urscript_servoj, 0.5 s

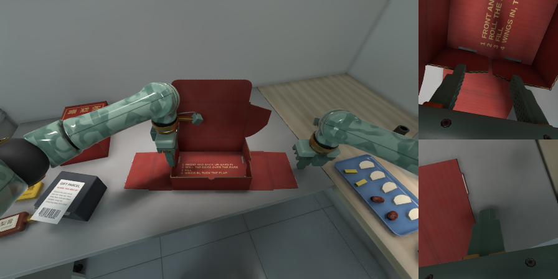R joints 63 55 -72 96 94 -90 67, 495 -314 28, 11 4 -99, 0 -100 -4, 0. L joints 72 25 -72 90 107 -119 10, 500 115 86, 0 1 -100, -100 0 0, 57. Torso joints 332. Base. Head 0 48. Camera 146 0 547, 67 0 -74, 0 -100 0
servoj([1.0980, 0.9585, -1.2506, 1.6781, 1.6463, -1.5781, 1.1638]) # right
rq_move(255) # right
servoj([1.2539, 0.4411, -1.2578, 1.5748, 1.8719, -2.0750, 0.1813]) # left
rq_move(122) # left
set_torso([0.332])
set_base([0.000, 0.000, 0.0000])
set_head([-0.0006, 0.8368])

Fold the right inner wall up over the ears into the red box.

servoj([1.0625, 0.9342, -1.2549, 1.6393, 1.5943, -1.5285, 1.1368]) # right
rq_move(254) # right
servoj([1.2456, 0.4336, -1.2560, 1.5546, 1.8663, -2.0689, 0.1643]) # left
rq_move(121) # left
set_base([0.000, 0.000, -0.0003])
